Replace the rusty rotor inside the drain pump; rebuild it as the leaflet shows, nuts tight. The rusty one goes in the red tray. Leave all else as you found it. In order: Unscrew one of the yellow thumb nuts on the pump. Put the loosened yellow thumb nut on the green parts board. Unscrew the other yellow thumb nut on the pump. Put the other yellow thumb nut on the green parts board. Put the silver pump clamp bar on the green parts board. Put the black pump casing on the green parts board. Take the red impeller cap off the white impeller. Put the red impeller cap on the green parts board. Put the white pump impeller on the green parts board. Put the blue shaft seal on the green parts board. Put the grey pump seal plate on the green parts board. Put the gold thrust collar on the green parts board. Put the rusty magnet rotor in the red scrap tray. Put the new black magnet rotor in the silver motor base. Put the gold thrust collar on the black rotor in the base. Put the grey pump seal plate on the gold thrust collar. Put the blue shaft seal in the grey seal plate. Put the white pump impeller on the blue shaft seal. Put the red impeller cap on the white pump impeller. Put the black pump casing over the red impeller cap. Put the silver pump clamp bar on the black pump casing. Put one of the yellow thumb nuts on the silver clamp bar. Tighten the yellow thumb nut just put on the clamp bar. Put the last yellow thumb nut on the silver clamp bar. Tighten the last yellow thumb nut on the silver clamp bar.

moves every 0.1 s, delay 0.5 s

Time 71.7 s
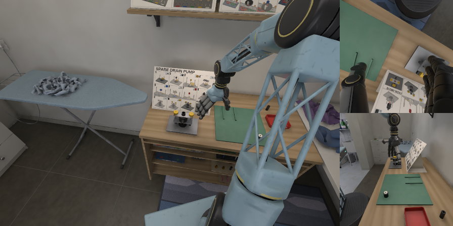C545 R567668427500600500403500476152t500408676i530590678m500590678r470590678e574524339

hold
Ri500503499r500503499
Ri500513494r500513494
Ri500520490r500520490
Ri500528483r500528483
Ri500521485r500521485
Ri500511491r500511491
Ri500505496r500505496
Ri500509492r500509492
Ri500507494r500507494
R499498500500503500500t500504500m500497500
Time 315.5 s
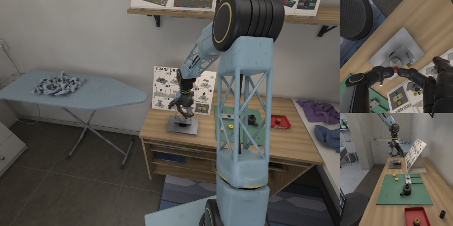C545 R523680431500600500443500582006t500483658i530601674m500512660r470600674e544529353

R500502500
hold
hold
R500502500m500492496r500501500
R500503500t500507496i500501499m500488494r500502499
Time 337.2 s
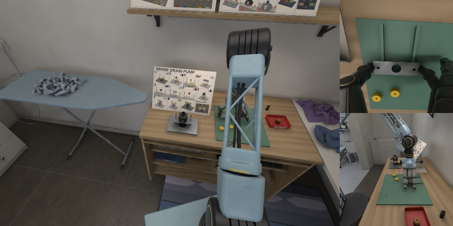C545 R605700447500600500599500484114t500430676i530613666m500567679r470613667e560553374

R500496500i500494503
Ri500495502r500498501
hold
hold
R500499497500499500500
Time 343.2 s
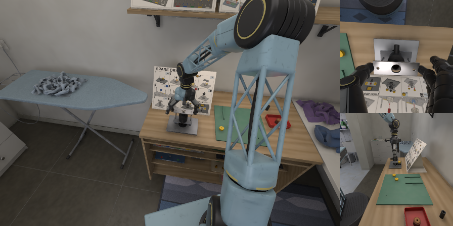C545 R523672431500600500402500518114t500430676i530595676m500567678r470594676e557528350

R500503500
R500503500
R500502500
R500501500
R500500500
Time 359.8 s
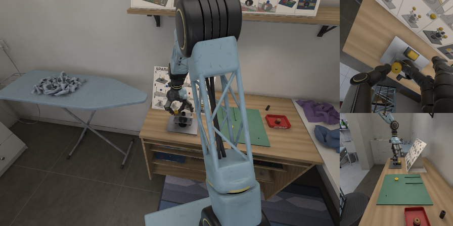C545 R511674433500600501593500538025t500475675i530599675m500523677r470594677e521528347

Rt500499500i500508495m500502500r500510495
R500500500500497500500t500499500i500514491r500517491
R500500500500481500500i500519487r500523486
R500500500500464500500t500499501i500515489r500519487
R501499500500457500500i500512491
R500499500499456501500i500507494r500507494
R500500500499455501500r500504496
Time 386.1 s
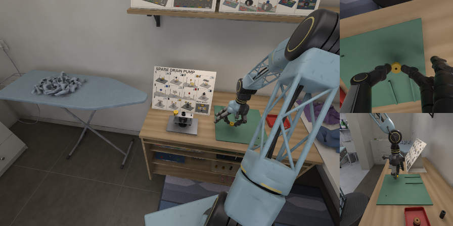C545 R601692424500600500409500542023t500475675i530597676m500522677r470604673e590537348

R483483501500504500500
R475481502500506500500
R466479503500508500500
R458479502500510500500
R453479503500511500500
R452479504500511500500
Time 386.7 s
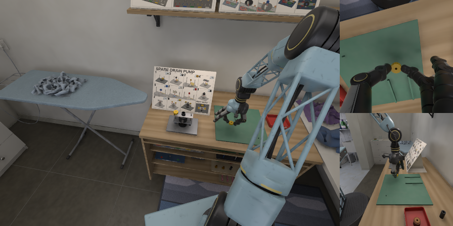C545 R599689424500600500410500544023t500475675i530597676m500522677r470604673e589535348

R451480504500511500500
R451481503500511501500e476490495
R451482503499511501500e478492496
R452482503499512500500e476493497
R450485504500511500500e475495497
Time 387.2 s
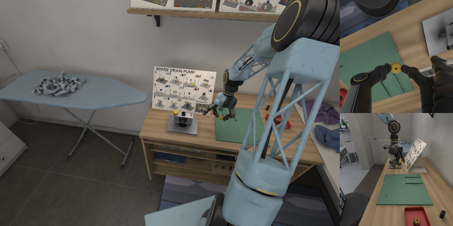C545 R578678426501600500419500559023t500475675i530597676m500522677r470604673e576528344

R452487503500509501500e477496499
R460493503500508501500e481499501
R468499503500506500500
R481508502500504500500
R493511501
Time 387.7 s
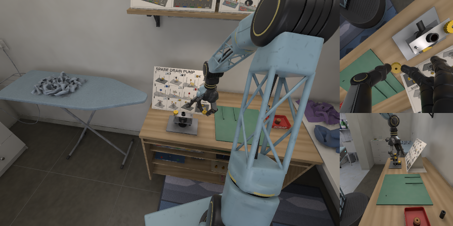C545 R552668428501600500434500575023t500475675i530597676m500522677r470604673e561523342

R500508500
hold
hold
hold
R500501500
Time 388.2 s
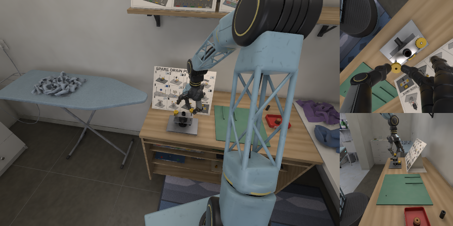C545 R535667429501600500443500582023t500475675i530597676m500522677r470604673e552522343

R500502499
R500503499
R500504500
R500504500
R500503500
R500503500
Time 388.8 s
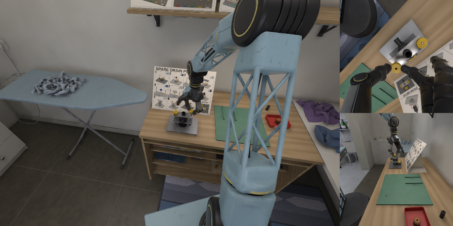C545 R535669429500600500443500582023t500475675i530597676m500522677r470604673e552523344

R500503500
hold
hold
hold
R500502500
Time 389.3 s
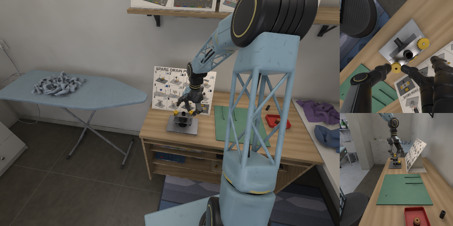C545 R535671429500600500443500582023t500475675i530597676m500522677r470604673e552524345

R500505500
R500506500
R500505500500501500500
R500503500500507500500
R500502500500513500500
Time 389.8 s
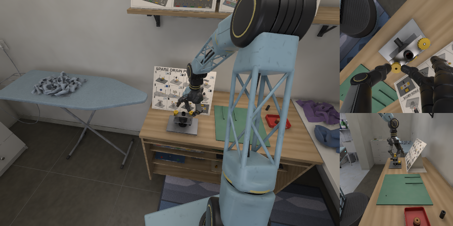C545 R535672429500600500443500582023t500475675i530597676m500522677r470604673e552524346

R500501500500515500500
R500501500500515500500
R500502500500516500500
R499502500500518500500
R500502499500529500500
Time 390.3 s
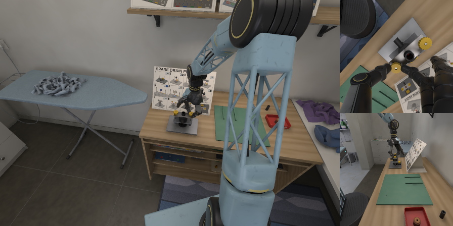C545 R535674429500600500446500584023t500475675i530597676m500521677r470604673e551525347

R500502499500542500500
R500502499499548500500
R500502499499549500500
R500502499500549499500
R499502499500549499500
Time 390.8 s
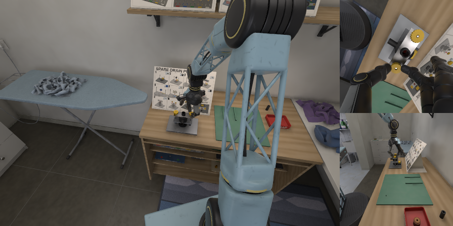C545 R535674429500600500473500596023t500475675i530597676m500521677r470604673e548524347

R499502499500549500500
R499502499500545500500
R499502499500528500500
R499502499500511500500
hold
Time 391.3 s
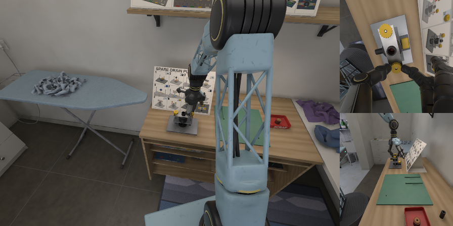C545 R535674429500600500553500585023t500475675i530597676m500522677r470604673e538524346

hold
Rt500510497i500500499m500484495r500503498
Rt500503499i500500499m500494499r500501499
Rt500499500i500501500m500500501r500501500
Ri500501500m500500499
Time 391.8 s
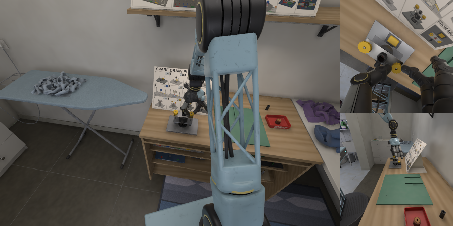C545 R535674429500600501592500539023t500476675i530597676m500522677r470604673e530524345

Rt500499500m500500499r500502499
Rt500499500m500500499
Rt500496500i500501499m500502500r500501500
R500500500m500502500r500501499
Rm500502500
Ri500501500m500501500
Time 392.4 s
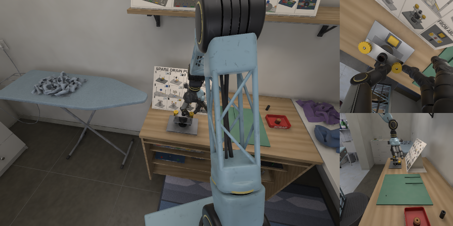C545 R535674429500600501592500538026t500475675i530598676m500525678r470604673e530524345

Ri500511494r500511493
Rt500499500i500518489r500511493
R500500500500497500500i500516490r500517488
R500500500500481500500i500515489r500509493
R501500500500465500500i500510492r500506496
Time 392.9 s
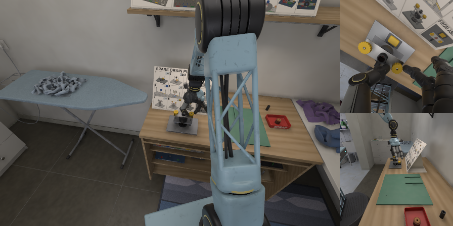C545 R535674429500600500592500538032t500472675i530598675m500527678r470602674e530525345

R501500500500457500500i500507494r500507494e521499502
R500500500500455500500i500504496r500508493
R500500500500455500500r500505496
R501499500499459500500i500502499r500505496
R510499505499474500500
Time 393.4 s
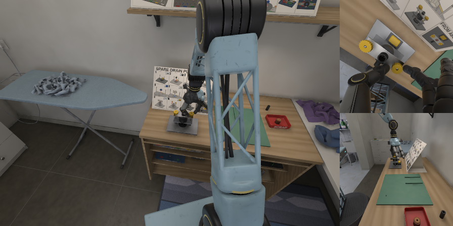C545 R535674429500600500588500548034t500470675i530617664m500527678r470616665e532524346

R517498509
R507499508
R493499505r500502498
R483500505t500503500
R481500509t500505499
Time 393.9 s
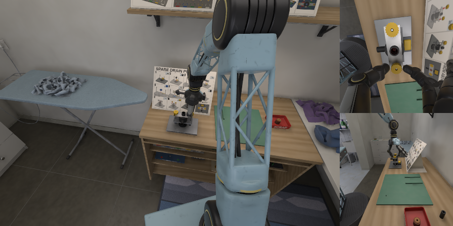C545 R535674429500600500525500597034t500470675i530624657m500527678r470623658e541524346

R485500516t500507499
R489500517t500509498
R493500492t500511498
R498500465t500512498
R504499465
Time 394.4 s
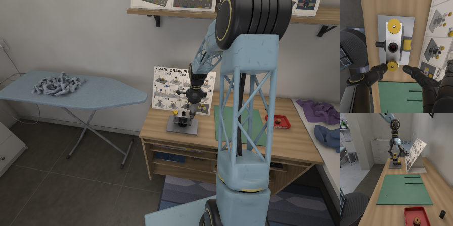C545 R536674432500600499517501599040t500464677i530625657m500527678r470623659e543525348

R511499484t500499500
R516502494t500496501
R519501490m500493499
R515501483m500489499
R511501485m500484498
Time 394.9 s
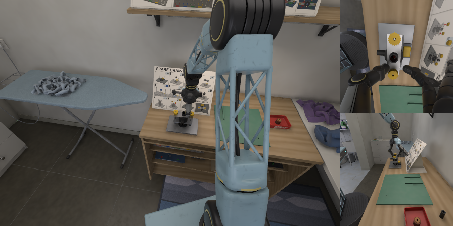C545 R530674429500600500517500598032t500472675i530625657m500528678r470623659e540524346

R507501509t500499500m500481497
R504501535m500480496
R496502534m500486496
R488501515m500499500
R482499506m500506501
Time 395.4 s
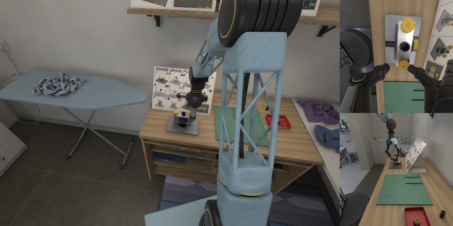C545 R537674422500600501517499598046t500471676i530625657m500540680r470623659e543521342

R481501509t500504499m500508502
R485501516t500506498
R490500516t500509498
R494500492t500510498
R497500466t500511498
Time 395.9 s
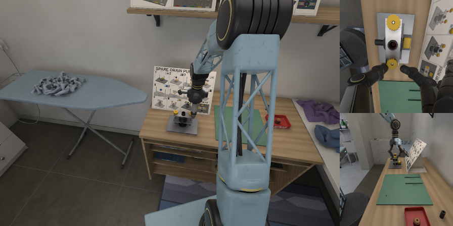C545 R537674431500600499517501598030t500466677i530625657m500520676r470623659e543525348

R504499465
R510499483t500500501
R516501493t500497501
R519501490m500492499
R515501484m500488498
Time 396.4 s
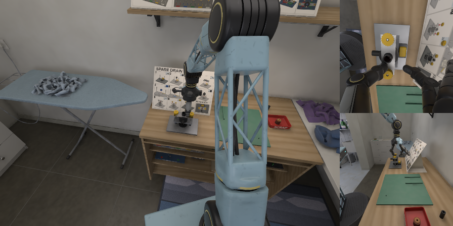C545 R531674433500600499518501598036t500468676i530625657m500528678r470623659e540527349

R511501486m500483497
R507501509m500480496
R504501535m500480496
R496502534m500486496
R488501515m500499500
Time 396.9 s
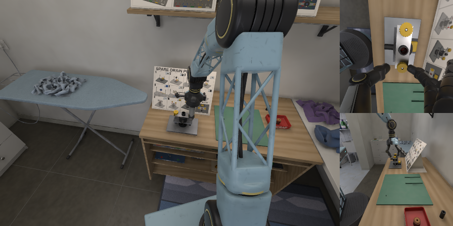C545 R536674424500600501517499599045t500471676i530625657m500540680r470623659e542522343

R482499506m500506502
R481501510t500504499m500508502
R485500517t500506498m500506501
R490500516t500508498e500506509
R494501491t500510498e502495494
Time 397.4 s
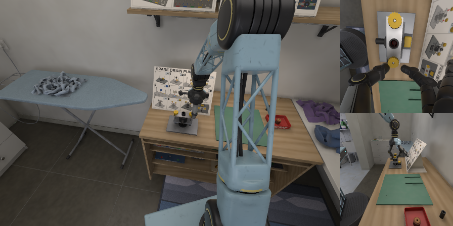C545 R539674430500600499518501598029t500468676i530625657m500520676r470623659e543525347

R498500465t500511498e501484478
R504498466e502485479
R510499484t500500501
R517502494t500497501
R519501490m500493499
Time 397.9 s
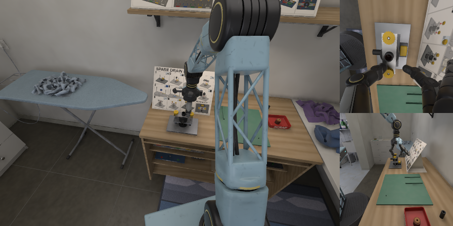C545 R531674436500600499518501598040t500464677i530625657m500527678r470623659e541528351

R515501483m500489498
R510501481m500484498
R504501486t500499500m500481497
R499501493m500479496
Rm500482496
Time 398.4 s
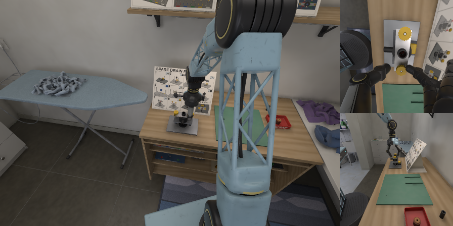C545 R533674425500600501517499599039t500473675i530625657m500535679r470623659e542522343

Rm500490497
Rm500496499
R501500509m500504501
R505500531m500509502
R503500543m500513504
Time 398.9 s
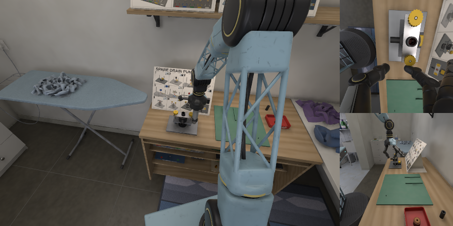C545 R539674419500600500518500598033t500470676i530625657m500527678r470623659e544520341

R493502532m500520507
R485503512m500511503
R481499506m500502500
R482501512t500505499
R487501518t500506499
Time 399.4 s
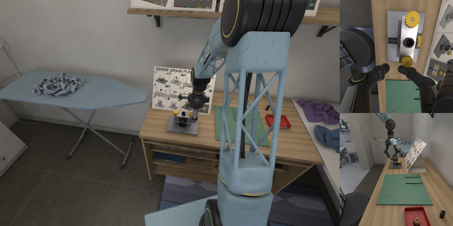C545 R540674424501600500518500598018t500470676i530625657m500511672r470623659e544522344

R492501510t500508498
R495501483t500510498
R499500463t500509498
R506498471t500503499
R513500488t500499500
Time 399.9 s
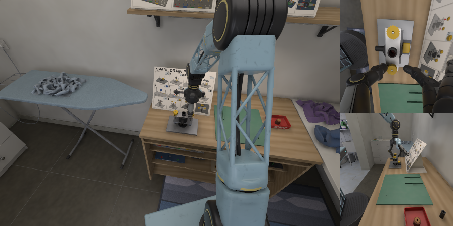C545 R533674433500600499518501598042t500464677i530625657m500529678r470623659e542526349

R518502493t500497501m500495499
R518500488m500491499
R514500483m500486498
R510501491m500481496
R507502518m500478496
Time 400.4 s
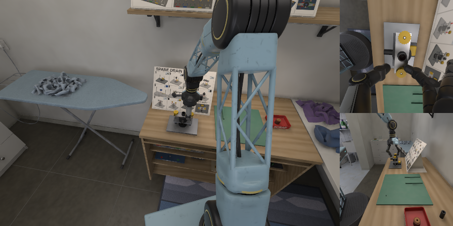C545 R531674426500600501517499598037t500473675i530625657m500533679r470623659e541523345

R502502537m500480495
R494501529m500488497
R487499511m500502501
R482499506m500508502
R482501512t500505499m500509502
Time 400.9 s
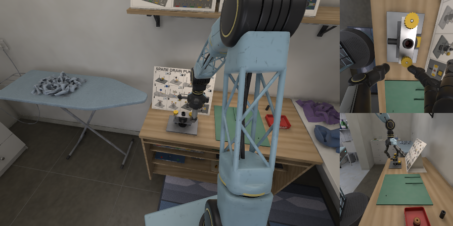C545 R538674421500600501518499598047t500470676i530625657m500541680r470623659e543521341

R486500518t500507498
R490500511t500509498
R494500483t500511497
R499499463t500510498
R506498471t500503499
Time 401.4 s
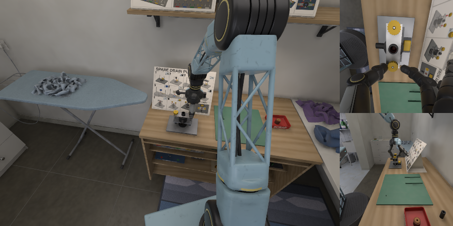C545 R535674432500600499517501598034t500465677i530625657m500523677r470623659e542526349

R513500488t500499501
R518502493t500497501m500495499
R519500488m500492499
R518501483499501500500m500487498
R513501491m500481497
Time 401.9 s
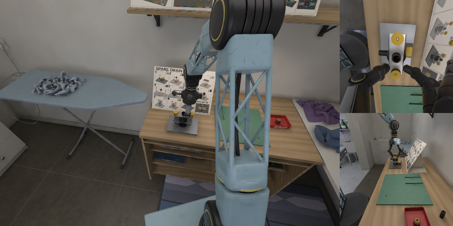C545 R530674428500600500518500598032t500472675i530625657m500528678r470623659e540524346

R509501518m500478496
R503501536m500478495
R494501528
R486500510m500502501
R481499506m500508502
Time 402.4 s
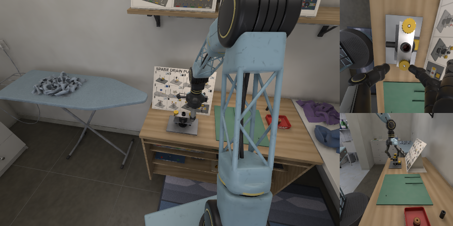C545 R537674422500600501517499599049t500471676i530625657m500542680r470623659e543521342

R481501512t500504499
R485501518t500507499m500505501
R490500511t500510498
R494499483t500512498
R499499463t500511497
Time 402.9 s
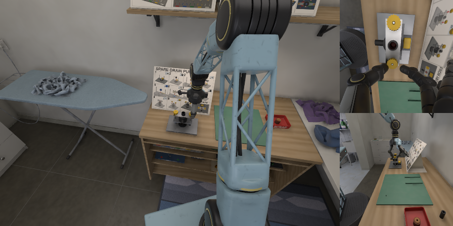C545 R537674431500600499517501599030t500466677i530625657m500520676r470623659e543526349

R506498471t500504499
R512500488t500499500
R517502493t500497501m500495499
R519501488t500497501m500492499
R517501483m500487498
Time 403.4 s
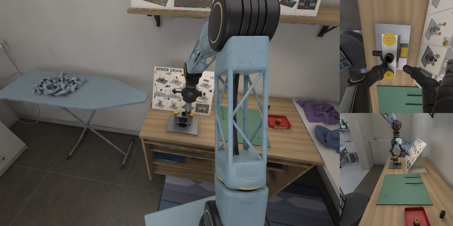C545 R531675432500600499518501598035t500469676i530625657m500528678r470623659e540526348

R512501491t500498500m500481496
R508500518m500478495
R503501536t500499500m500478495e505516522
R494501528m500487496e501512517
R487500511m500502501
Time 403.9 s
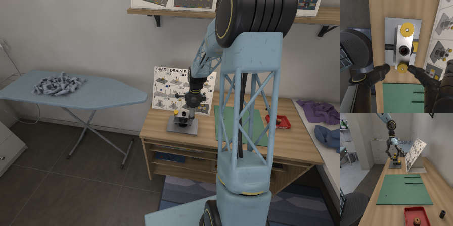C545 R536674424500600501517499599047t500471676i530625657m500541680r470623659e542522343

R481499506m500508503
R481501511t500505499m500509503
R486500518t500507499
R491499514t500509498
R494500493t500511498
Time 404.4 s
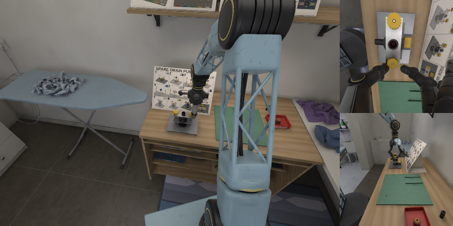C545 R539675430500600499517501598028t500468676i530625657m500519675r470623659e544526348

R501500476t500511498
R511498479t500506499
R516500492t500499500
R511501499
Rt500496501
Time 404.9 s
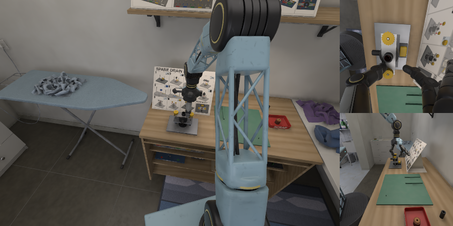C545 R531675436500600499517501598040t500464677i530625657m500527678r470623659e541528351

hold
hold
R501500501t500503500m500497500
R501499501t500505500m500495500
Rt500505500
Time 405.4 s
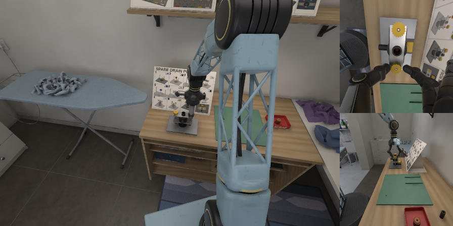C545 R535675429500600500517500598032t500472675i530625657m500527678r470623659e542525347

Rt500505500m500495500
R500500500t500501500m500499500
R500500500500501500500t500511496i500497503m500484494r500499500
R500500500500505500500t500521491i500493506m500468485r500496503
R500500500500509500500t500529486i500493506m500458477r500493506
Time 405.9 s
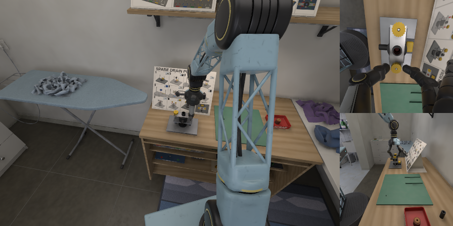C545 R535675429500600500517500598030t500472676i530625657m500525678r470623659e542525347

R500500500500511500500t500528487i500492506m500459478r500494505
R500499500500512500500t500528487i500492506m500459478r500495504
R500499500500512500500i500492506r500495503
R500499500500512500500i500492505r500496503
R500499500500512500500i500492505r500497502
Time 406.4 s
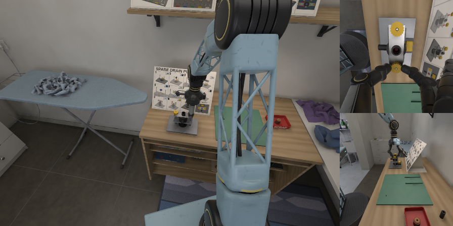C545 R535675429500600500522500597023t500476675i530620661m500521677r470617664e542525347

R500499500500512500500i500493504r500495503
R500499500500508500500i500492504r500498501
Rr500498501
Ri500494503r500497501
Ri500494503r500496502
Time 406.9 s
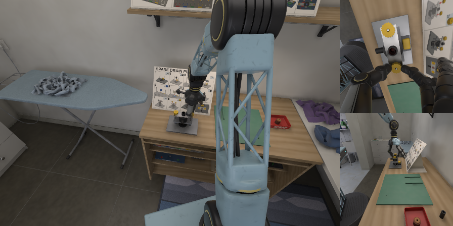C545 R535675429500600500542500591022t500476675i530608670m500522677r470610669e540525347

Rr500496502
Rr500495503
hold
hold
hold
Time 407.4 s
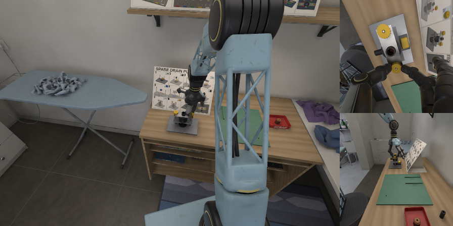C545 R535675429500600500549500587022t500476675i530598675m500522677r470604672e539525347

R500498500500504500500
R500498500500506500500
R500499500500507500500
R500499500500507500500
R500499500500505500500
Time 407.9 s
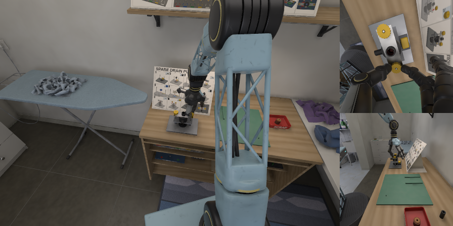C545 R535675429500600500549500587022t500476675i530595676m500522677r470598675e539525347

hold
hold
R500497500t500514495m500477491
Rt500501500m500499500
R500497500t500499500m500501500
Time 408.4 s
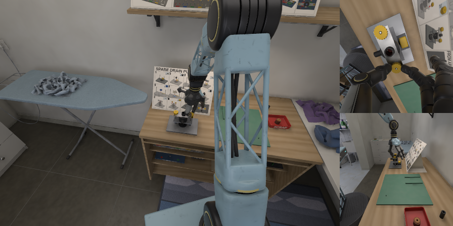C545 R535675429500600500556500583022t500476675i530595676m500522677r470598675e538525346

hold
Rt500500499m500500499
R500499500t500499499
R500494500t500495500i500502499m500504500r500502499
R500489500t500490500i500515492m500509500r500514492
R500483500t500488500i500520488m500512500r500515491
